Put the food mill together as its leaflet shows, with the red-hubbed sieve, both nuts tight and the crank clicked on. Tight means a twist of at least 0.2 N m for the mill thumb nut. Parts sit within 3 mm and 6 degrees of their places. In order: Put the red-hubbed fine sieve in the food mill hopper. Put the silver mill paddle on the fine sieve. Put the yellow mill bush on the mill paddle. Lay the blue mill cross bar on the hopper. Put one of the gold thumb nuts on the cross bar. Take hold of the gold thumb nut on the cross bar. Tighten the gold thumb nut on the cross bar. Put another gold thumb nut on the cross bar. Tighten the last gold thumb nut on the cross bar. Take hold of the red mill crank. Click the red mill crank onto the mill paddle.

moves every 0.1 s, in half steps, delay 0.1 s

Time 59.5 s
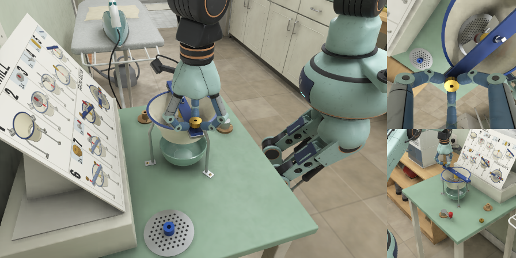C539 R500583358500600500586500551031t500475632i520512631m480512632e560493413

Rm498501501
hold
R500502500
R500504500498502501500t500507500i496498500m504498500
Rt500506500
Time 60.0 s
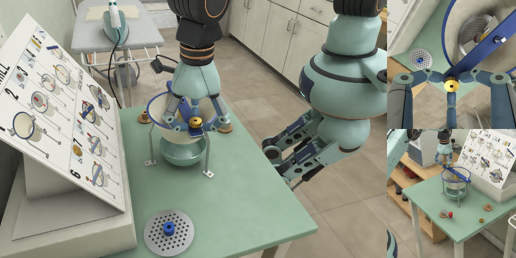C539 R500583358500600500586500551035t500474633i522512632m478513633e560492413

R501500502500502500500t500505500i496498500m504498500
Rt500503500i496498500m504497500
R500500500t500499499i499499499m502499499
R500500500500498500500t500503497i495497496m506497496
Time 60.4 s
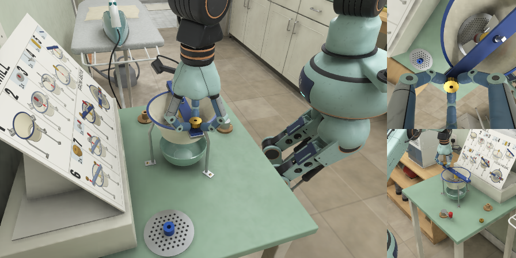C539 R500584358499600500587501550024t500481633i517510632m482510633e561492413

Rt500504497i494496496m507496495
Rt500503499i496498498m505497497
Rt500503499i496498498m506497497
Rt500504498i494497497m507496496
Rt500504497i494496496m508495495
R500500500500528500500
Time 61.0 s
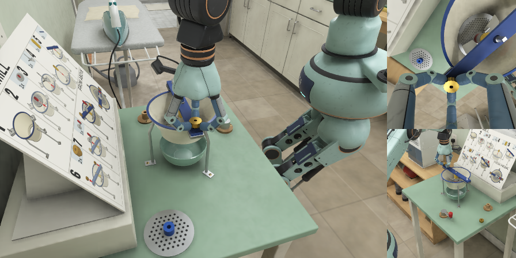C539 R500584358499600500586501551021t500482631i515509631m484509632e561492413

R500500500500574500500
R498500501500608500500
R498498501500618500500t500505497i492497495m508495494
R498498501500620500500t500506497i491496495m509494494
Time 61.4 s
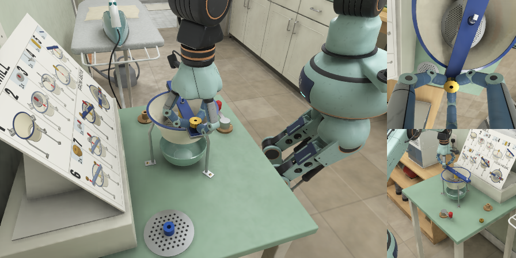C539 R500584358499600500598501483020t500482631i516508631m484509631e561492413

R498500501500618500500t500507496i490495493m511493492
R498500501500620500500
R500498500500620500500i490495494
R500498500500618500500
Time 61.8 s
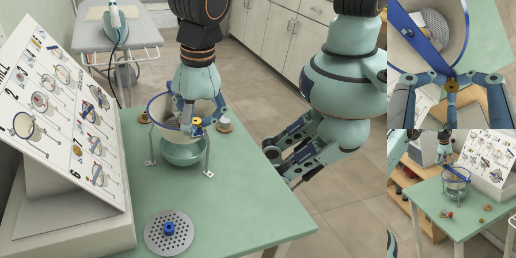C539 R500584357499600500548500413020t500482631i515509630m485509631e560492413

R500498500500620500500
R501498502500620500500
R501498502500620500500
R500498500500622500500
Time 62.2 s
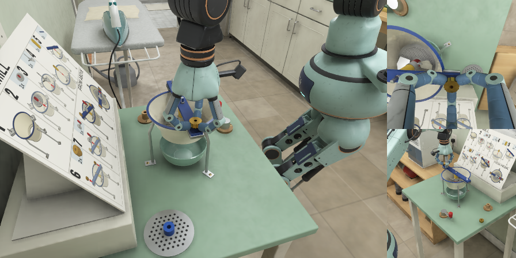C539 R500584358499600500461500408020t500482631i515509630m485509631e560492413

R500498500500618500500
R500498500500620500500
R500500500500618500500
R500498500500620500500
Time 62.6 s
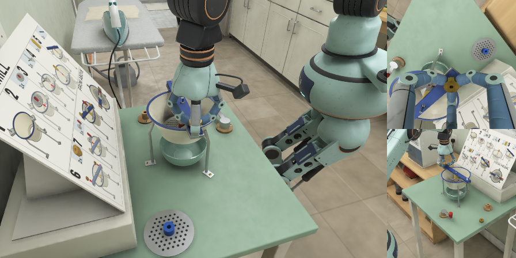C539 R500584358500600500404500473020t500482631i515508630m485509631e560493413

R500498500500618500500
R500498500500620500500
R500498500500620500500
R500498500501620502500
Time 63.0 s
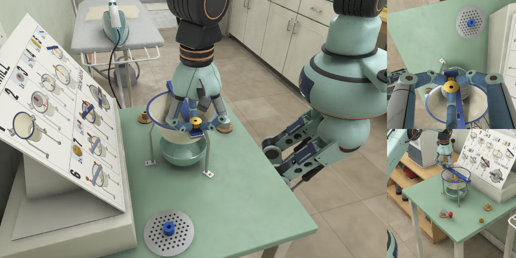C539 R500584358500600500419500558020t500482631i515508630m485509631e560493413

R500498500501620502500
R500498500500618500500
R500498500500620500500
R500500500500622500500
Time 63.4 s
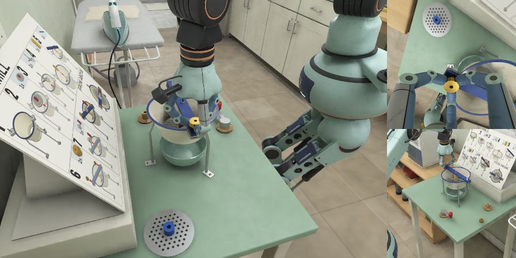C539 R500584358500600500494500600020t500482631i515508630m485509631e560492413

R500498500500620500500
R500498500500592500500t500503498i495497497m505497497
R500498500500544500500t500501500i499500500m501500500
R498498501500482500500t500498500i502501500m498501500
